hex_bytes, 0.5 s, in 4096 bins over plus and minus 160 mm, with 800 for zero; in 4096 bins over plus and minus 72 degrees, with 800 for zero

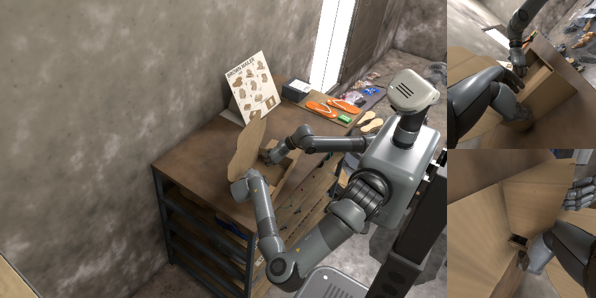R 185 1229 1266, -60 60 53, -54 19 -82, 0, tips 14 30 108, 24 45 103, 6 45 64, -14 43 56. L 113 1183 1049, -6 92 38, -47 31 -82, 50, tips 17 -14 124, 27 -81 125, 6 -80 125, -15 -79 121. Base. Camera 1249, 0 68 73, 100 0 0

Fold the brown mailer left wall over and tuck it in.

7EF7FF7F578D8108A5FFF80080080080080080080080080080080080081C81388170D72D849ABC80A7A97F28048267FF80080E800804837801800800800
